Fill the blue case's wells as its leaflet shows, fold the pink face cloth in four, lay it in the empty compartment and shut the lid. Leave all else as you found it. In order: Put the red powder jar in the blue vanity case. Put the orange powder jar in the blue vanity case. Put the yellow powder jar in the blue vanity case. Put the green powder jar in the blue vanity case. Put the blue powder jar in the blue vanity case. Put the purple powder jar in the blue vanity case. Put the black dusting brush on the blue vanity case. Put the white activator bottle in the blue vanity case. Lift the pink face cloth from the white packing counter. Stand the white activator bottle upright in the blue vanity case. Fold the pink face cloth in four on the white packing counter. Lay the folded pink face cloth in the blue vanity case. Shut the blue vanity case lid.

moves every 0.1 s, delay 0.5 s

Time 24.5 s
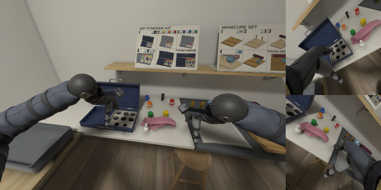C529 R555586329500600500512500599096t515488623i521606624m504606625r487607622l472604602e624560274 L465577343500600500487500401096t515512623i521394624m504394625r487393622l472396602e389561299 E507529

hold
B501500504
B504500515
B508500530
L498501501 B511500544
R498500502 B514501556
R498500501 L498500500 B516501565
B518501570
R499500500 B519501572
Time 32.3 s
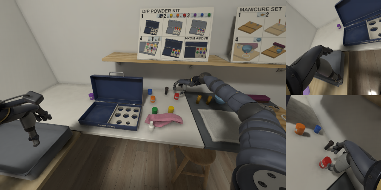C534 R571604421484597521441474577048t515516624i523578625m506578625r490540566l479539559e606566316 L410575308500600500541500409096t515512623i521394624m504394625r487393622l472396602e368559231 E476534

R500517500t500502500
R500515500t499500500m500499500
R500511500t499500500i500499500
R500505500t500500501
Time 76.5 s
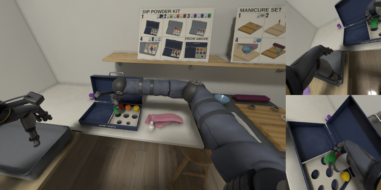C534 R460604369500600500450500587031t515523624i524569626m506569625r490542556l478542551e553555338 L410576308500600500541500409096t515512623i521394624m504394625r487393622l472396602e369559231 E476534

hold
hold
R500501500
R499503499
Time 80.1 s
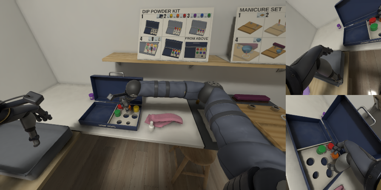C534 R479600367495600505451493587043t515518624i524575626m506576626r490540566l479539559e575554334 L410575308500600500541500409096t515512623i521394624m504394625r487393622l472396602e368559231 E476534

R540505530506501501500t500499500i500501500
R534507535505501501500
R529508540505501500500t500499500i500501500
R525508544505501500500
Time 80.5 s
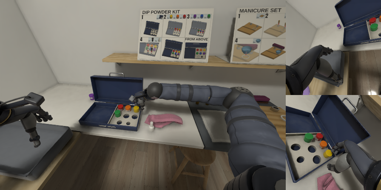C534 R501601372492599514453484587046t515517624i524577626m506577626r490540566l479539559e595556325 L410576308500600500541500409096t515512623i521394624m504394625r487393622l472396602e368559231 E476534

R519507546504500501500t501498500i500501500m500501500
R513504548i500501500
R507502549501500501500i500502500m500502500e481497515
R501500550501499501500t500499500
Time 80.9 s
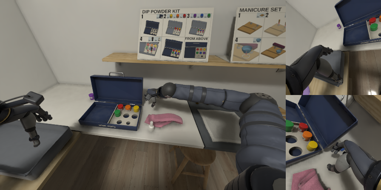C534 R516603387492597522454477586047t514516624i524578626m506578626r490540566l479539559e604558319 L410575308500600500541500409096t515512623i521394624m504394625r487393622l472396602e368559231 E476534

R495497551500499501500
R491497551499499501500
R490496549499498501500t500499500
R490496545499498501500
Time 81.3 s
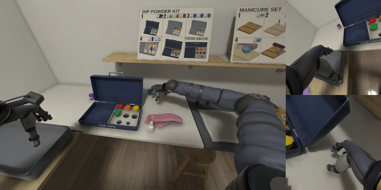C534 R522605405491596525454474585050t515514624i524579626m506579626r490540566l479539559e601559321 L410575308500600500541500409096t515512623i521394624m504394625r487393622l472396602e368559231 E476534

R491501534499499501500
R494508518
R497509507
R499504502
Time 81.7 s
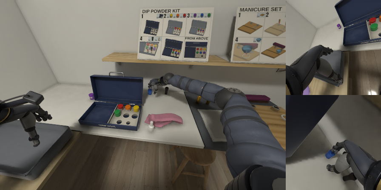C534 R520604429488597523453474584052t515514624i524580626m506580626r490540566l479539559e582559332 L410575308500600500541500409096t515512623i521394624m504394625r487393622l472396602e368559231 E476534

hold
hold
R500500500
hold
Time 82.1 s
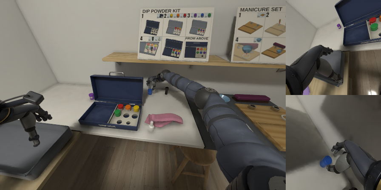C534 R517606439487597522452474584052t515513624i524580626m506580626r490540566l479539559e568562336 L410575308500600500541500409096t515512623i521394624m504394625r487393622l472396602e369559231 E476534

R500504500t500501500
R499512500
R499517500t500503500i500498500m500498499
R499517500t500501500i500499500
R500513500m500499500
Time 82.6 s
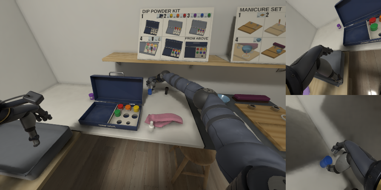C534 R517606439487597523452474584052t515513624i524580626m506580626r490540566l479539559e568562336 L410575308500600500541500409096t515512623i521394624m504394625r487393622l472396602e369559231 E476534

R500506500
hold
hold
Rt500505500i500495500m500495500
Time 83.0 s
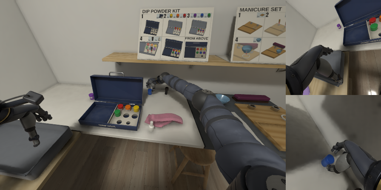C534 R517611439487597522452474584050t515515624i524579626m506579625r490540566l479539559e566565336 L410575308500600500541500409096t515512623i521394624m504394625r487393622l472396602e368559231 E476534

hold
Ri500494500m500495500
Rt500504500i500494500m500495500
Rt500504500i500494500m500495500
Rt500504500i500494500m500495500
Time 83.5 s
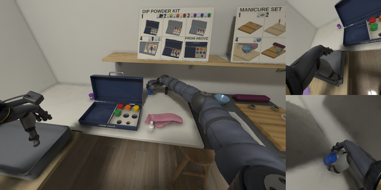C534 R517614439487597523452474584049t515515624i524579626m506579626r490540566l479539559e566566336 L410575308500600500541500409096t515512623i521394624m504394625r487393622l472396602e368559231 E476534

Rt500499500i500499500m500494500
Rt500504499i499497499m500498499
Rt501511498i499495498m500497498r500500498l500500499
Rt501516497i499493498m500496498r500500497l501500497
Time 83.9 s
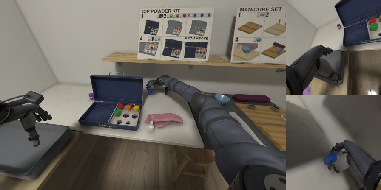C534 R517614439487597523452474584036t515520625i524571626m506571626r490540566l479539559e566566336 L410575308500600500541500409096t515512623i521394624m504394625r487393622l472396602e368559231 E476534

R500495499r500500497
R500486497i499493499r500500497l501500497
R502480489m500495498r500500497e522483495
R504480475501502501500i499492498r500500497l500500498e539480492
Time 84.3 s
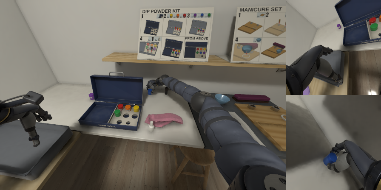C534 R517614439487597523452474584034t515520625i524569626m506568626r490540566l479539559e566566336 L410575308500600500541500409096t515512623i521394624m504394625r487393622l472396602e368559231 E476534

R507483463501503501500t501515497m500494498r500500497l500500498e549482485
R507484455501503501500l500501498e549484481
R505485452501503501500r500501498l500501498
R502486450501503501500r500501498
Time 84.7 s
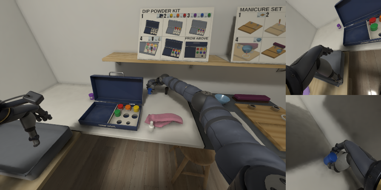C534 R517610438487597523452474584033t515521624i524569626m506569625r490540562l479539556e570563335 L410575308500600500541500409096t515512623i521394624m504394625r487393622l472396602e369559231 E476534

R498488450501503501500
R494489450t502516497r499501499l500501499
R490492451
R485495452499499500500
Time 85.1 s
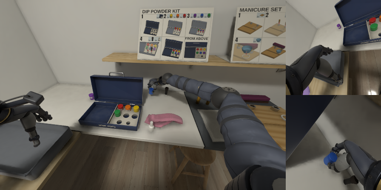C534 R519604425487596525455472585032t515521624i524568625m506568625r490540559l479539553e586557330 L410575308500600500541500409096t515512623i521394624m504394625r487393622l472396602e368559231 E476534

R482498452499498500500r500501499l500501499
R480498453499498500500e503499497
R477498455498498500500e497495502
R472497459497497499500
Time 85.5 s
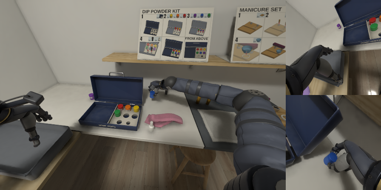C534 R518598401487595527459470586032t515521624i524569625m506568625r490541557l479541552e602556320 L410575308500600500541500409096t515512623i521394624m504394625r487393622l472396602e368559231 E476534

R465497467497496499500
R457498477498496499500
R452501487498497499500
R450505495e454499525
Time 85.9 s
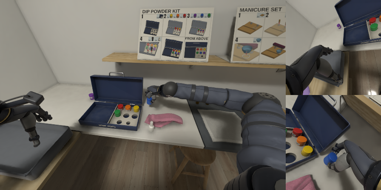C534 R512598383486595527458470586032t515522625i524569625m506568625r490542556l478542551e604556318 L410575308500600500541500409096t515512623i521394624m504394625r487393622l472396602e368559231 E476534

R453510499e455500521
R460513501501500500500
R473516501
R488518500
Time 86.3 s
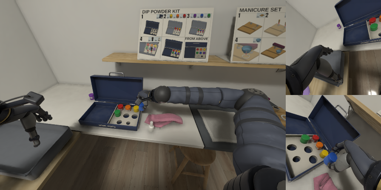C534 R494597367486596523453473584032t515522625i524569625m506568625r490542556l478542551e591555327 L410575308500600500541500409096t515512623i521394624m504394625r487393622l472396602e368559231 E476534

R498516500
hold
hold
hold
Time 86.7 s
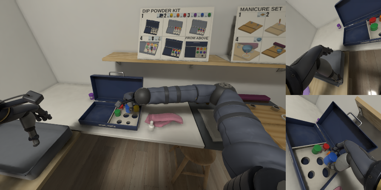C534 R476600367487597522452474584032t515522625i524569625m506568625r490542556l478542551e575556334 L410575308500600500541500409096t515512623i521394624m504394625r487393622l472396602e369558231 E476534

R500500499
hold
hold
hold
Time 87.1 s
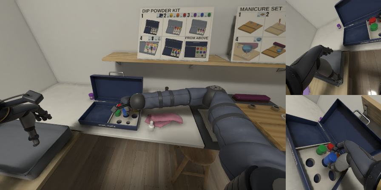C534 R474606367487597522452474584032t515522625i524569625m506568625r490542556l478542551e573558335 L410575308500600500541500409096t515512623i521394624m504394625r487393622l472396602e368558231 E476534

R500501500
R501503499
R501504499
R501505499t503516497r500501500
R501508499
R500510499
R500510500
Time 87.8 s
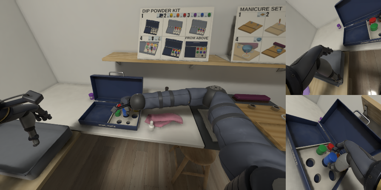C534 R474606367487597523452474584032t515522625i524569625m506568625r490542556l478542551e574559335 L410575308500600500541500409096t515512623i521394624m504394625r487393622l472396602e369558232 E476534

R500509500
R500505500
hold
R500500499
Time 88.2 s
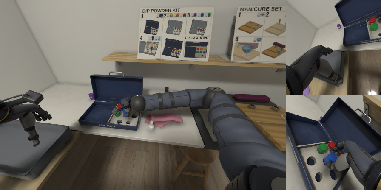C534 R475609366487597523452474584032t516522625i524569625m506568625r490543556l478542551e574561335 L410575308500600500541500409096t515512623i521394624m504394625r487393622l472396602e369558232 E476534

hold
hold
hold
Rt500508498i499496499m500497499 L494502502
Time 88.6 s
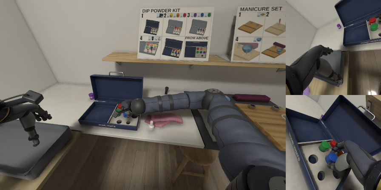C534 R474612366487597523452474584032t516522625i524569625m506568625r490543556l478542551e574562334 L410575308500600500541500409096t515512623i521394624m504394625r487393622l472396602e368558231 E476534

R500498500t500499500i500499500m500499500 L487505504
R500489500t500498500i500501500m500501500 L476511507
R504478499499500499500t500498500i500503500m500503500e504486499 L467516510
R517471498496500497500t500497500i500504500m500504500e515479496 L462519512
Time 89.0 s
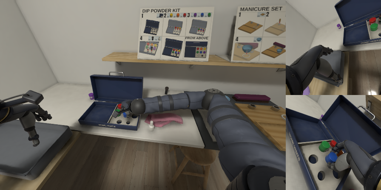C534 R474612366487596523452474584032t516522625i524569625m506568625r490543556l478542551e574562334 L410575308500600500541500409096t515512623i521394624m504394625r487393622l472396602e368558231 E476534

R531470499493500496500t500498500i500504500m500504500r500499501l500499501e525477492 L461520512e499503490
R541472502490500494500t500499500m500503500r500500503 L462520512e499510491
R545471506488500494500r500499504l501498505 L464517512
R545470506489501495500t499501500r500497504l501499504 L472514509
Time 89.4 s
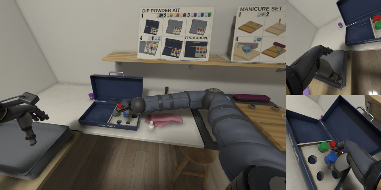C534 R475609366487597522452475584036t516519625i524571625m506570625r490543556l478542551e575561334 L400580311500600499541499409096t515512623i521394624m504394625r487393622l472396602e367561226 E476534

R544472504491501496500r500497504l501498504 L481510505
R535478503495500496500r500498504l501499503 L491504503
R524485502r500500502
R512493501499500499500r500500502l500500502
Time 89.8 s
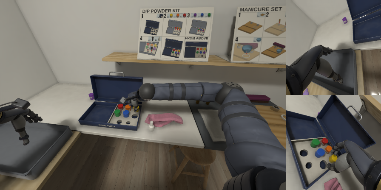C534 R491596366495599509451490586042t516518625i524575625m506574625r490542559l478540553e587551329 L384588316501600499540499409096t515512623i521394624m504394625r487393622l472396602e367564222 E476534

Rr500500502
hold
Rr500501501l500501501
Rr500501501
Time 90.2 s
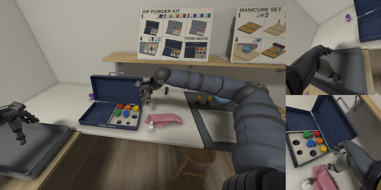C534 R505587368499600501451499587041t515518625i524575625m506574625r490539563l479539557e595548325 L379591318500600500541500409096t515512623i521394624m504394625r487393622l472396602e367565221 E476534

hold
B500500499
B503500491
B509500475
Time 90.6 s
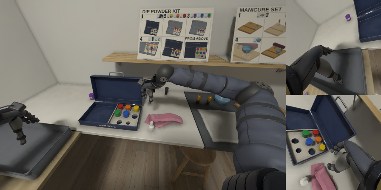C534 R507586368500600500451500587041t515518625i524575625m506574625r490540566l478539559e597548323 L379591318500600500541500409096t515512623i521394624m504394625r487393622l472396602e367565221 E476534

R501500501 B516499457
R502501502 L502501504 B521499444
B524499437
R501500501 B525499435
B524499436
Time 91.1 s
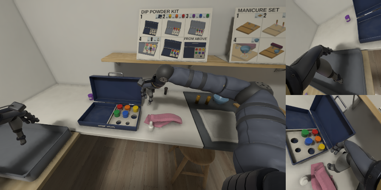C534 R507586368500600500451500587041t515518625i524575625m506574625r490540566l478539559e597548324 L379591318500600500541500409096t515512623i521394624m504394625r487393622l472396602e367565222 E476534

R501500499 B521499443
R501500499 B516499455
R500499499 B510500472
L499499497
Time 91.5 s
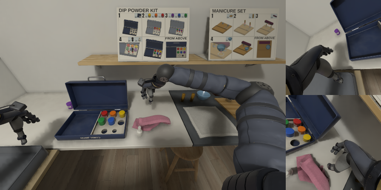C534 R508586367500600500451500587041t515518625i524575625m506574625r490540566l478539559e595548324 L379591318500600500541500409096t515512623i521394624m504394625r487393622l472396602e367565216 E476534

R497498498 L498499496
R498499498
hold
hold
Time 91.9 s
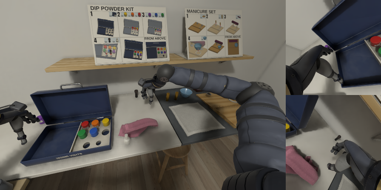C534 R508586367499600500451500587041t515518625i524575625m506574625r490540566l478539559e597548322 L379591318500600499541499409096t515512623i521394624m504394625r488393622l472396602e367565221 E476534

hold
hold
hold
E510501
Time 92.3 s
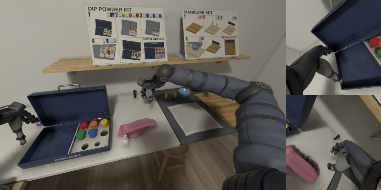C534 R508586368500600500451500587041t515518625i524575625m506574625r490540566l478539559e597548323 L379591318500600500541500409096t515512623i521394624m504394625r487393622l472396602e367565221 E476534

E534504
E560507
E575509
E567508
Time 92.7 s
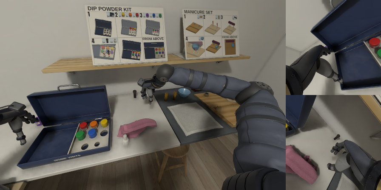C534 R508586368500600500451500587041t515518625i524575625m506574625r490540566l478539559e597548323 L379591318500600500541500409096t515512623i521394624m504394625r487393622l472396602e367565221 E476534

hold
hold
hold
hold
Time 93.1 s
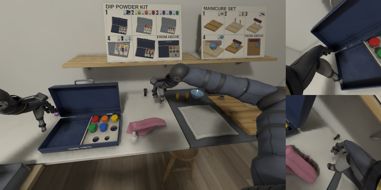C535 R535585364500600500469500595041t515518625i524575625m506574625r490540566l478539559e614547303 L399590341500600500522500402096t515512623i521394624m504394625r487393622l472396602e368564248 E488535

hold
hold
hold
hold
